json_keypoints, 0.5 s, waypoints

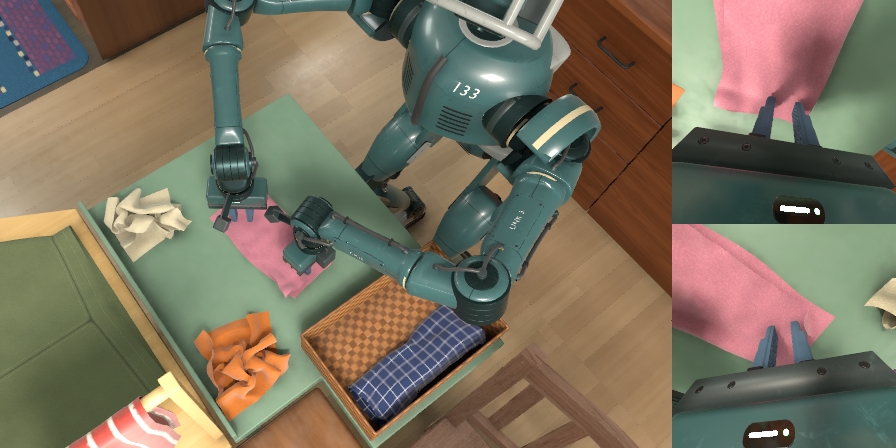R 501 -101 14, 0 0 -100, 79 -61 0, 20. L 448 67 14, -1 0 -100, -99 -15 1, 25. Base. Camera 734 437 1212, -28 -31 -91, -79 61 4
{"right": {"points": [500.8, -101.4, 133.5, 485.1, -88.6, 13.6, 516.8, -113.0, 13.5]}, "left": {"points": [448.8, 67.7, 133.9, 425.4, 64.2, 14.1, 470.1, 70.8, 13.7]}, "base": [0.0, 0.0, 0.000]}

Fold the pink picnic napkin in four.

{"right": {"points": [508.7, -109.1, 130.6, 483.9, -89.1, 10.7, 534.1, -127.5, 10.6]}, "left": {"points": [462.8, 69.7, 131.9, 424.7, 64.0, 12.4, 497.9, 74.9, 11.4]}}
